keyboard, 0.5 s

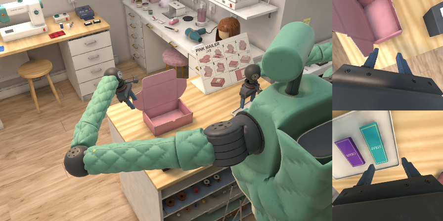R 407 1143 1457, -3 100 4, -78 0 -63, 75. L -216 1038 1357, 37 92 16, -11 22 -97, 50. Base. Camera 1251, -3 63 78, 100 4 0

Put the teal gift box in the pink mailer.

R> d43 f27 s2 k2 q2 l1 L> a5 r25 w34 k4 q15 l13
